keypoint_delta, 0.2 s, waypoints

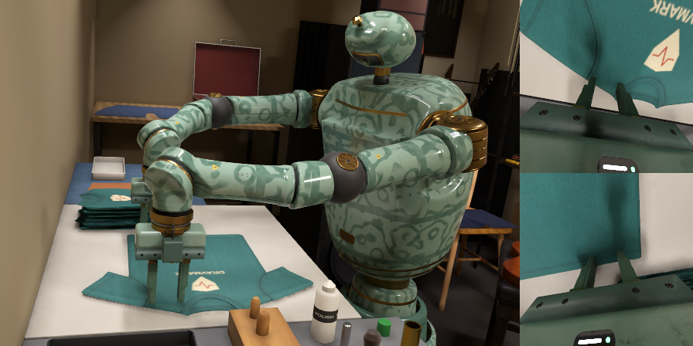R -198 423 1085, 0 100 1, -96 0 -27, 37. L -120 419 791, -1 100 0, 96 1 27, 37. Base. Camera 443, 2 24 97, 100 -9 0

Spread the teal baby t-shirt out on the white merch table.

R500503501 L500503499
